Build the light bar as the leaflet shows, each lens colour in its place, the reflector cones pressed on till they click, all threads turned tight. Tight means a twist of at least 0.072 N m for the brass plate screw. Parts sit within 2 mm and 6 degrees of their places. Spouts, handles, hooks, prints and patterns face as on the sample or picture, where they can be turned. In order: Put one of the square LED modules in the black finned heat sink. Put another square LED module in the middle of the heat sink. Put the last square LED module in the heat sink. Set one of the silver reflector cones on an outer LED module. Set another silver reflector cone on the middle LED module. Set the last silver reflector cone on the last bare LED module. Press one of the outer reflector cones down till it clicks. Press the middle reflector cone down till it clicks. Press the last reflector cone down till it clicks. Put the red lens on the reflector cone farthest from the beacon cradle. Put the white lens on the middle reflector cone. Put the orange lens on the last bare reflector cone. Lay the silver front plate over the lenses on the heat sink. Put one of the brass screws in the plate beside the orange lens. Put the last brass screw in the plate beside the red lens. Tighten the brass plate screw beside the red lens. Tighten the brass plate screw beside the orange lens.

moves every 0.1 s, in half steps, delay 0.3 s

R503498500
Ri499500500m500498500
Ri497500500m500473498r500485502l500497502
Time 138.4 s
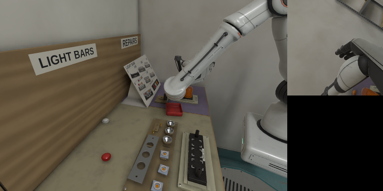C527 R571538442502484599600493497136t521485675i530648677m506649678r482650673l460647646e605480372

Ri494500500m501437479r501441491l502469509
R501500501i493500499m502424446r502417458l509424494
Rm503447440r503432425l510415454
Rm502479459r502471436l506448436
Rr501495468l501487452
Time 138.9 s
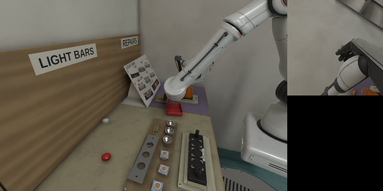C527 R571538442502484599600493497117t521485675i525648677m506598665r483605669l462624654e605480372

Rm500499491l500501483
Ri500501500m500500493r501500497l501502492
R503488500t500506501i500496500
R503472500t500511501i500490500
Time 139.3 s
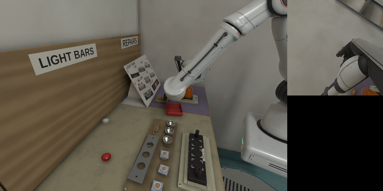C527 R571538442502484599600493497097t521484675i522643678m509562612r485557596l469554590e604480372

R503464500t500514501i500488500
R503466500t500513500i500489500
R503476500t500512500i500488500
Rt500512500i500488500
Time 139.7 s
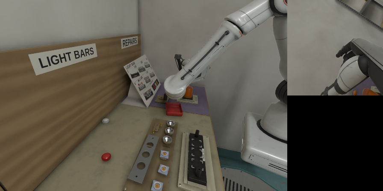C527 R571534442502484599600492497083t522493676i522635678m509562605r486557594l470556585e608478371

Rt500513500i500489500
R503500503t500512500i500488494
Rt500509498i500488487
Rt500509493i501488480 B502496500
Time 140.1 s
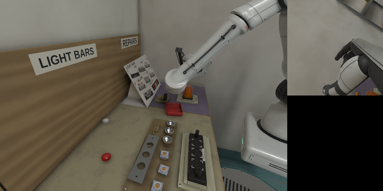C527 R571530442502484599600493497060t522509677i522619678m509562605r486557594l470556585e610477371

Rt500510485i501490485 B506485500
Rt501508485i502490493 B511470500
Rt500503491i501497498 B516458500
R503500506t501506492i501496499 B519450500
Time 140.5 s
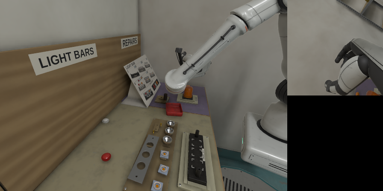C527 R571530442502484599600493497039t522522674i522604664m509562605r486557594l470556585e610477372

Rt501510495 B520447500
Rt500502501i500496499r500500499l500500499 B519450500
Rt500507500i501489496m500500496r499501496l500500497 B516458500
Rt501499498i500500501m500500501r499500500l500499500 B511470500
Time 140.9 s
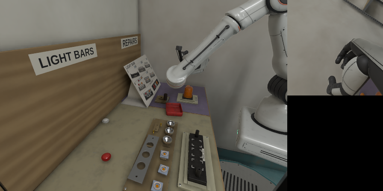C527 R575530460502484599600493497027t522531659i524596656m509562605r486557594l470556585e613477389

Rm500500502r500500502l500500501 B506485499
Rt501500498i499505502
Rt500503500
Rt500503500
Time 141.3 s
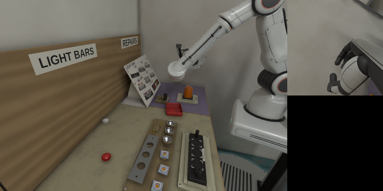C527 R579531480502484599600493497015t523538656i525589654m509561603r486557591l470555583e618477408

hold
hold
hold
hold
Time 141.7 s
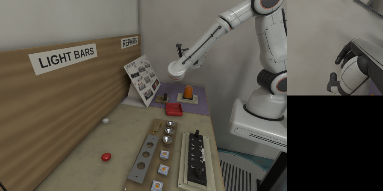C527 R579530480502484599600493497017t524539655i524594657m509562606r486557594l469556585e618477409

hold
R500498500499500499500
R497500497494498495500
R490500493490496491500
R485502489485494487500
R478504485478492483500
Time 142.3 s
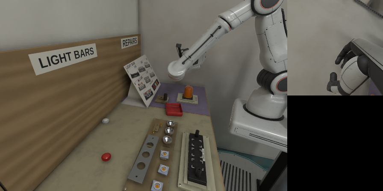C527 R579530480502484599600492497016t524540654i524594657m509562606r486557594l469556585e618477409

R474506481475490477500
R466510478470488473500
R462514471466484469500
R460518464463480464500
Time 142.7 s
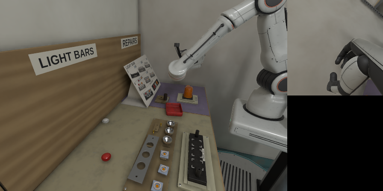C527 R575532478497495600598482502016t524540654i524594657m509562606r486557594l469556585e620476407

R457524455461476459500
R454532447458472457500
R454536437457466455500
R454540426457460453500
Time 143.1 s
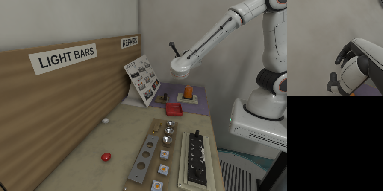C527 R566536471488521597590462520016t524540654i524594657m509562606r486557594l469556585e624474403

R455544413458456451500
R458548400458452451500
R463548388458448451500
R470546378459442452500
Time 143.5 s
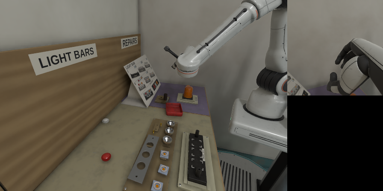C527 R555546457480555581565445553016t524540654i524594657m509562606r486557594l469556585e631471399

R477544368462438455500
R485538362467436459500
R493532359469434463500
R500526357470434467500
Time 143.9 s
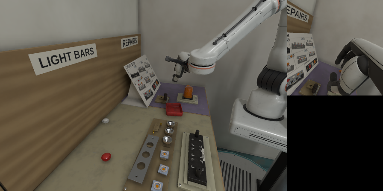C527 R547559432482582554517449584016t524540654i524594657m509562606r486557594l469556585e639469397

R507518358472434472500
R515512362476436476500
R521506370478438480500
R524500381479444484500
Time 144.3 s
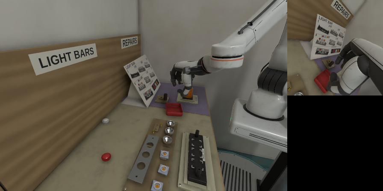C527 R545568396490596526457472586016t524540654i524594657m509562606r486557594l469556585e650467398

R526496391481448488500
R526492402483454492500
R526492418486460495500
R522490434487468496500
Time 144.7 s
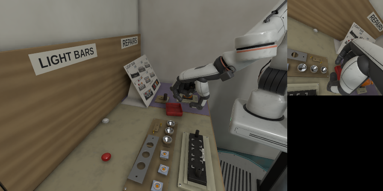C527 R549570371497599513424490564016t524540654i524594657m509562606r486557594l469556585e655466400

R520490448489474498500
R514492464493482499500
R509496481494490500500
hold
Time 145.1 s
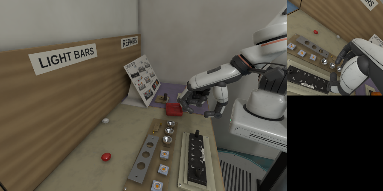C527 R554569351500600504408498538016t524540654i524594657m509562606r486557594l469556585e659466403

R501498501
hold
hold
hold
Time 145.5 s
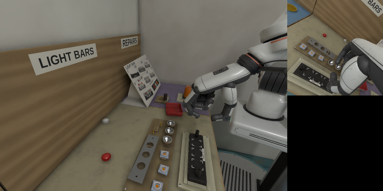C527 R556568345499600501404499529016t524540654i524594657m509562606r486557594l469556585e661466404

hold
R502498504
hold
R502498504
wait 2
